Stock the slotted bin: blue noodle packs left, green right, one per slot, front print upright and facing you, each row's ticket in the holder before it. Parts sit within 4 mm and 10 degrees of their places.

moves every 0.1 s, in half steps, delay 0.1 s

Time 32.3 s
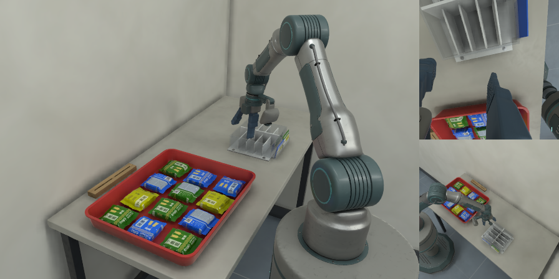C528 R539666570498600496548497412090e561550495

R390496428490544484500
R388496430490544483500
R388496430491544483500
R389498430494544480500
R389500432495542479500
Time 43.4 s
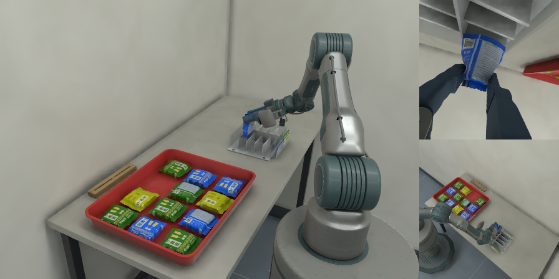C528 R541661599417547530464496407046e590567511

R502544495494500501500
R502524495
R502506495
R500500496
hold
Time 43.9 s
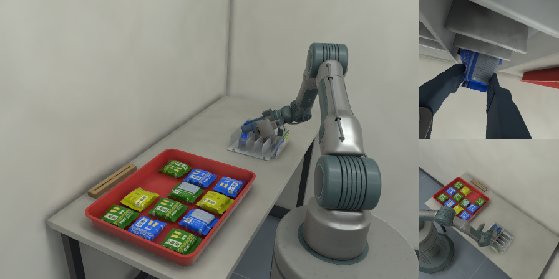C528 R541670599417547528464493407046e590572514

hold
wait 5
R500500491499502498513
R499502487
R497504488
R500504493
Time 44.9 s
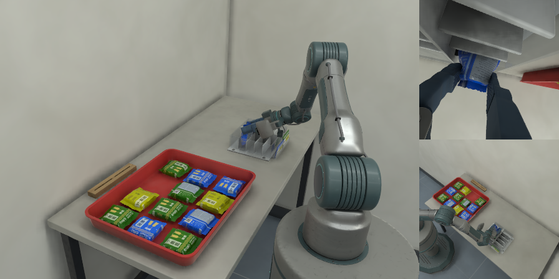C528 R541671598417548529463492407059e589571513

R501504497
hold
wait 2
R501496497
R499496494500500500512
R497498488
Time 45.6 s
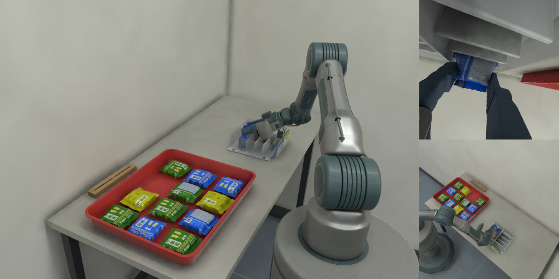C528 R541672597417548528464492407062e589571513

R496498486
R499498491
hold
hold
hold
hold
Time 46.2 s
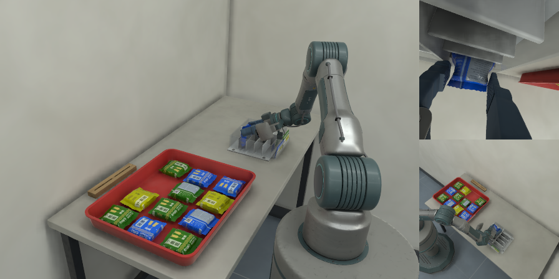C528 R540672596417548528464492407071e589571513

hold
hold
hold
R501496497500500500511
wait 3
R503494494
R509488488
